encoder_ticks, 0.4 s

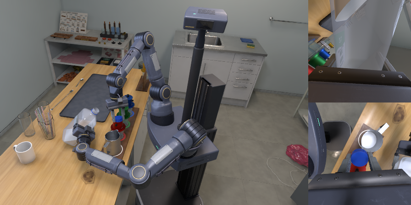R joints -18 16 9 110 -12 58 -60, 374 -66 211, 0 19 -98, 100 7 1, 43. L joints 21 98 78 65 -14 52 46, 550 -153 167, -17 -99 4, 74 -10 67, 89. Torso joints 577. Base. Camera 600 871 992, -35 -75 -57, -92 38 6
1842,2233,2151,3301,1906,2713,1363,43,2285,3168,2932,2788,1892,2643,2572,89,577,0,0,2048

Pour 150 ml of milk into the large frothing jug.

1762,2249,2180,3415,1924,2570,1530,38,2357,3170,2959,2797,1841,2761,2362,86,577,0,0,2048
